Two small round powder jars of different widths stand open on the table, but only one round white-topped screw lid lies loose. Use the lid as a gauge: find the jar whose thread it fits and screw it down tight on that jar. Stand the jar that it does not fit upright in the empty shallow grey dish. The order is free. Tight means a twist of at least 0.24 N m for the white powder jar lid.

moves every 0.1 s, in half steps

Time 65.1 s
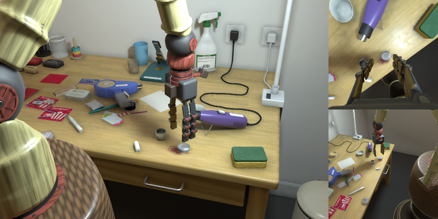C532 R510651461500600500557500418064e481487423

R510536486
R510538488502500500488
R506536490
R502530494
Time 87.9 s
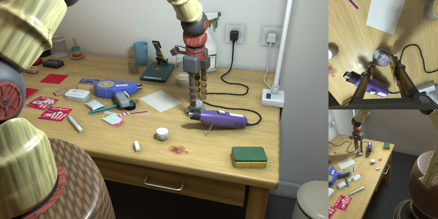C532 R526651510505600508551490585041e482509438

hold
hold
hold
R500504498504502498500
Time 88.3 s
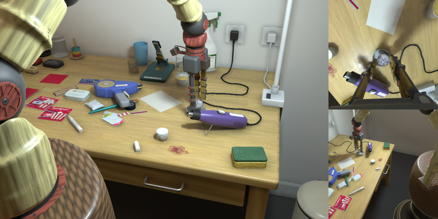C532 R526651510505599509551490585041e482509438

R500512498506502496500
R498518496508500496500
R498518496508500494500
R500516496506500496500
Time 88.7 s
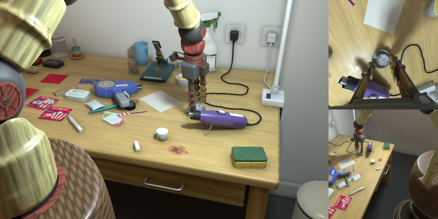C532 R526655510509599514552484584041e482510438

R500512498504500498500
R500510498
R498508496502500498500
hold
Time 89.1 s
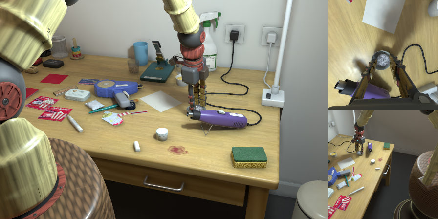C532 R526658510510598515551482584042e482511438

hold
hold
Re510510512
hold
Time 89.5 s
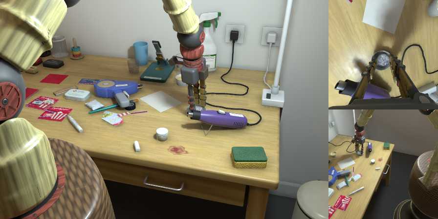C532 R526658510510598516551482584041e482511439

hold
R498498498
R498500498500500500510
R498500498500500500505
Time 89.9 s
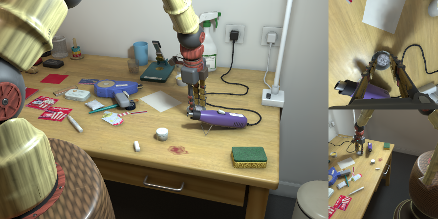C532 R526658510510598515551482584042e482511439

hold
hold
R500494496
R498482496500500500496
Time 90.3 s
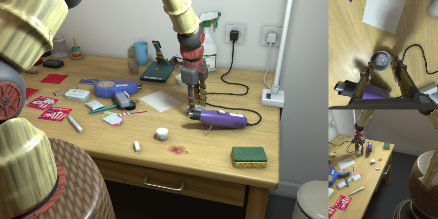C532 R526658510510598515551482584047e482511439

R498466496502500500505
R496448492504500498500
R494436488508500494518
R489428480520500487500
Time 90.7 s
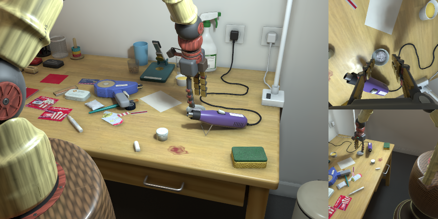C532 R525649509512598518551478583057e480503435

R481428469535500479519
R479432465541500475500
R481438465539500477515
R485446472535500479500
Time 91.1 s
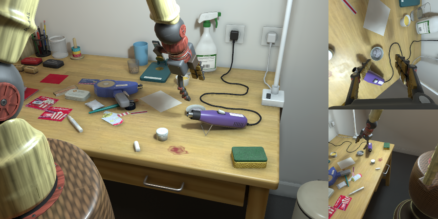C532 R521634502528584547544445571082e473487423

R489454478531500481511
R490462482524500485500
R492470486518500488500
R494482492510500494500
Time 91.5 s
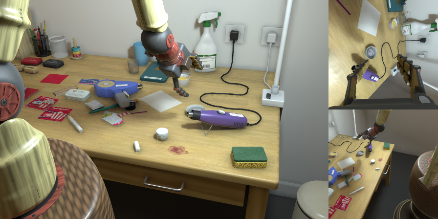C532 R519627498537571560537430561090e470482418

hold
R500496498
hold
hold
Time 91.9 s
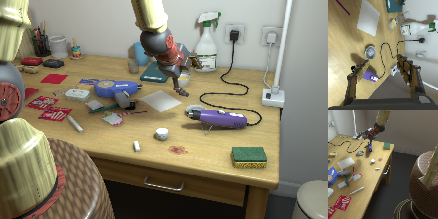C532 R519626498537571560537430561090e470482418

hold
hold
hold
hold
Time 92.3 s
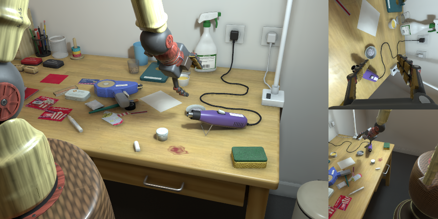C532 R519626498536571560537430561090e470482418

hold
hold
hold
hold
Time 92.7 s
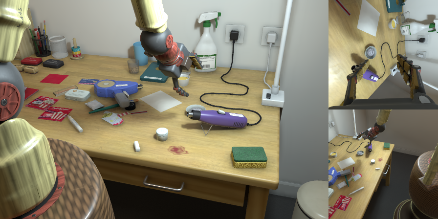C532 R519626498536571560537430561090e470482418

done
